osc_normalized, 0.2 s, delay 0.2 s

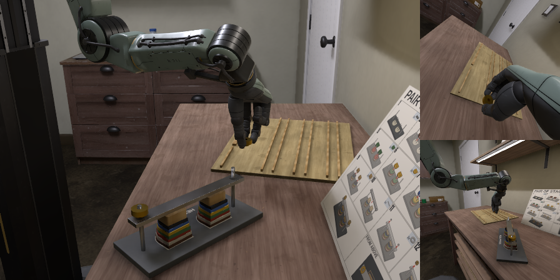R 557 -19 111, 1 0 -100, 21 98 1, 21, tips 20 36 149, 31 76 150, 8 76 150, -14 52 67. Base. Camera 737 -925 452, -27 90 -35, 96 28 -2

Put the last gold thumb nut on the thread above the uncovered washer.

[0.008, -0.270, 0.070, 0.002, 0.003, 0.138, 0.89, 0.000, 0.000, 0.000, 0.000, 0.000, 0.000, 0.000, 0.000, 0.000, 0.000, 0.000, 0.000, 0.000, 0.000, 0.000]
